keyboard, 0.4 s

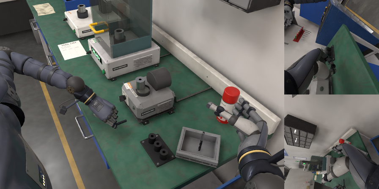R 197 388 402, -48 -8 87, 80 38 47, 96, tips 15 -12 123, 21 106 124, 4 106 125, -13 107 122, -28 104 102. L -126 755 667, 41 90 16, -64 16 75, 3, tips 15 -35 124, 15 -62 125, 6 -45 63, -10 -42 56, -22 -42 51. Camera 834, 0 66 75, 100 0 0

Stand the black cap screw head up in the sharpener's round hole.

L> d12 r34 w21 k12 q11 j1 x3 thumb 0 -2 -1 index 0 2 -2
